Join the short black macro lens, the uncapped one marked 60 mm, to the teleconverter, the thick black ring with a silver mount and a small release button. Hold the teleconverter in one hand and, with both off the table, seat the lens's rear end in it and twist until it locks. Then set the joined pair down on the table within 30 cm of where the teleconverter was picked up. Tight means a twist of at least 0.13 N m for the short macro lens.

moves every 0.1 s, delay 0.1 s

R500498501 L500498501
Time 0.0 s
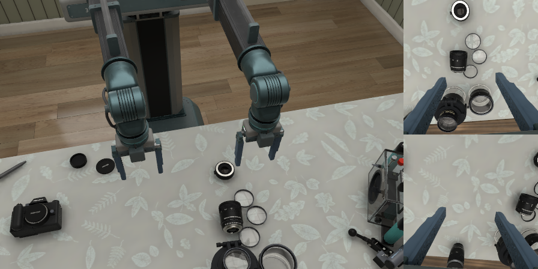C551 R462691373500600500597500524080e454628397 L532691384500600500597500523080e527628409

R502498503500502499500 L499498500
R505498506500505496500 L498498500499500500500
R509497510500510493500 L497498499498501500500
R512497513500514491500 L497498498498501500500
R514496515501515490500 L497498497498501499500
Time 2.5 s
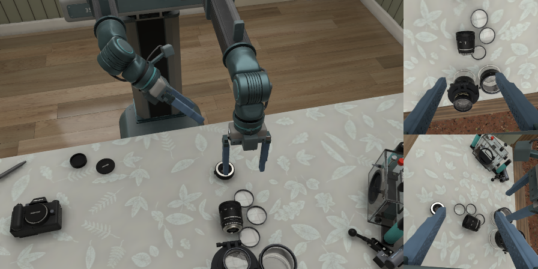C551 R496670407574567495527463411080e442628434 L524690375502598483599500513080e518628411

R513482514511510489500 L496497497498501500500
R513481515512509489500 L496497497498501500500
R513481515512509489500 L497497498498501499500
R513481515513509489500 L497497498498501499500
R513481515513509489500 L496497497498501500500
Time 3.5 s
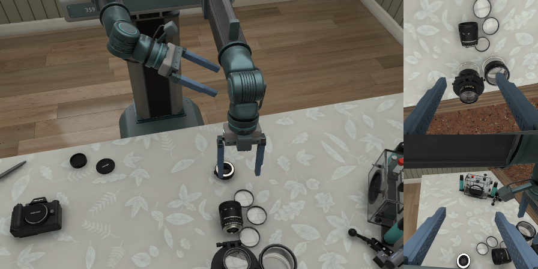C551 R508655420590542493492500400080e442628448 L521689371502597476600500509080e516628412

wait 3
R499498502500500500500 L500498502
hold
hold
R500498501 L499498501
hold
hold
R500501501e500503499 L500501501e500503500
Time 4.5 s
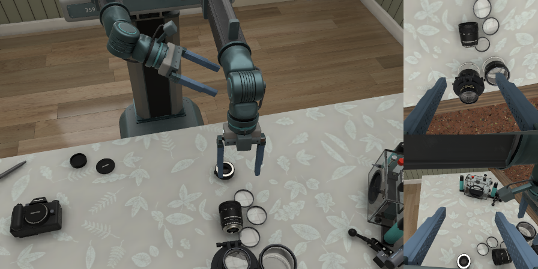C551 R508655420590542493492500400080e442628448 L521689371502597476600500509080e516628412

R500506501e500508499 L500506501e500508500
R500512501e500514499 L500512501e500514500
R500518501e500518499 L500518501e500518499
R499522501e500521499 L500522501e500521499
R499526501e501522499 L500526501e500522497
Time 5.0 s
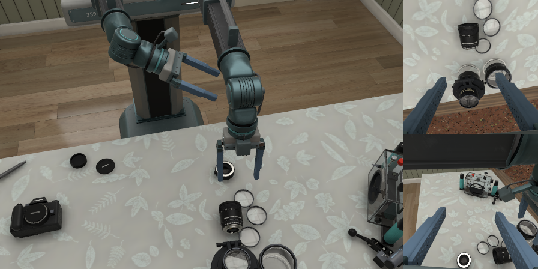C551 R508660420590542493492500400080e442633448 L521695371502597476600500509080e516633412

R500526501e502522499 L500527501e500522497
R500523502e501521499 L500525501e499521498
R500523502e500521499 L499526501e499521499
R499522501500500498500e500521498 L499525501e499521499
R500522500e500521498 L500525501e500521500
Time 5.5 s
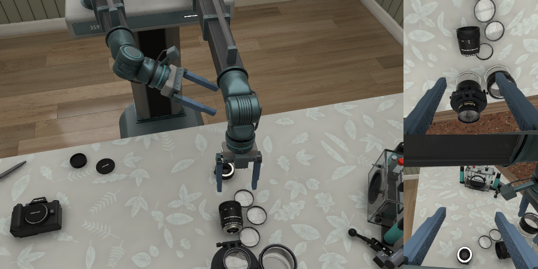C551 R508674420590544493492500400080e443646448 L521707371502597477600500509080e516646411

R500523501e501521498 L500526501e500521499
R500523501e500521499 L500526501e500521499
R499522501e500521499 L500525501e499521499
R499522501e500521499 L500525501e500521499
R500523501e500521499 L500525501e500521499
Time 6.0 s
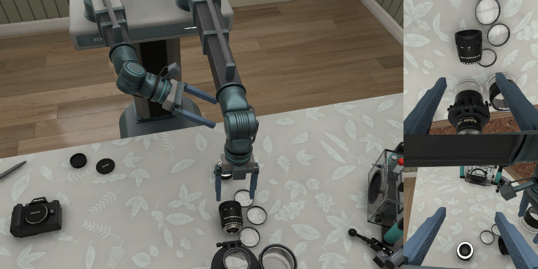C551 R508686420590544493492500400080e443658448 L521720371502597477600500509080e516658411

R500522501e501521499 L500525501e499521499
R500522501e500521499 L499525500e499521499
R499523501e500521499 L499526500e499521499
R500522501e500521499 L500524501e500521500
R500518501e499521499 L500521501e500521502
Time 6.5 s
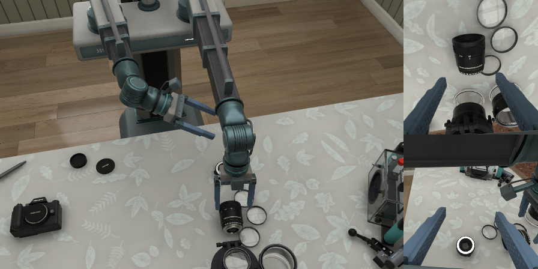C551 R508699420590544493492500400080e443671448 L521732371502597477600500509080e516671411

R500513501e499518499 L500515501e499518503
R499507501e499510499 L500507501e499510501
hold
hold
R500498501
